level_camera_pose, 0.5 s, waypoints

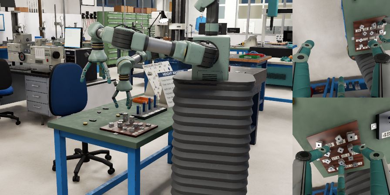R -123 470 1913, 0 100 0, 99 0 17, 68, tips 0 -42 147, 36 21 147, -36 21 147. L -240 280 1690, 0 100 0, 22 0 97, 142, tips 0 82 147, 71 -41 147, -71 -41 147. Base. Camera 582, 0 22 98, 100 -1 0
R469618728500600500599500517068t500500500i500500500m500500500 L440570673500600500522500597142t500500500i500500500m500500500 B500500500

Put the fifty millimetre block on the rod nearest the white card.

R470620735500600500600500492036t500519497i480489495m520489495
